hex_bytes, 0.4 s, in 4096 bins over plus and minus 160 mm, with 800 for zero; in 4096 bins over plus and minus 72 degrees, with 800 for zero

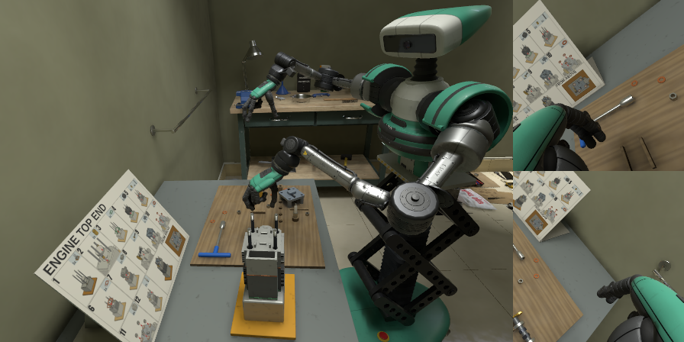R 6 325 1126, 0 100 -1, -95 -1 -30, 96, tips 15 -13 123, 23 104 125, 6 106 125, -10 40 66, -22 39 59. L -2 512 794, 1 100 0, 100 -1 5, 47, tips 15 -17 125, 23 -79 126, 6 -79 125, -10 -40 66, -21 -39 59. Base. Camera 646, -2 44 90, 100 4 0

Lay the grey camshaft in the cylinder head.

800800800800800800000800800800800800800800800800800800800800800800A4781596A7FA7EA7D2A9F8007BB80080084C800800840800800800800800800800800800800
